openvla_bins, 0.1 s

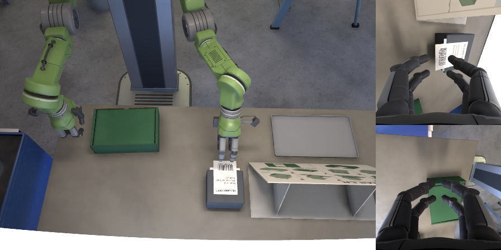R -361 3 1018, 0 33 94, -3 -94 33, 11, tips 18 -14 147, 18 14 146, -18 13 146, -18 -13 147. L 124 89 1031, -2 82 58, -3 58 -82, 36, tips 18 26 147, 18 -26 147, -18 -26 147, -18 26 147. Base. Camera 1898, 0 -45 -89

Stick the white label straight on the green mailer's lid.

128 128 128 128 128 128 25 128 128 128 128 128 128 128 128 128 128 127 128 128 135 132 128 128 127 74 128 128 128 128 128 128 128 128 128 128 128 128 128 128 128
